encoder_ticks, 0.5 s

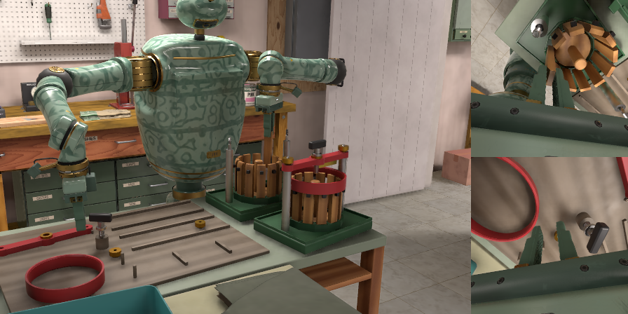R joints 102 76 -112 67 -105 90 76, 437 -601 110, -2 7 -100, -92 40 4, 22. L joints 96 25 -83 122 133 -119 -19, 358 62 221, -1 0 -100, 41 -91 0, 11. Torso joints 319. Base. Camera 1511 -1031 570, -74 62 -26, 64 77 1
3205,2912,776,2812,857,3071,2912,22,3145,2337,1109,3435,3563,695,1830,11,319,0,0,2048

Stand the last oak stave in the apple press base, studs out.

3164,2890,774,2750,860,3012,2933,22,3062,2338,1091,3439,3466,705,1819,0,319,0,0,2048
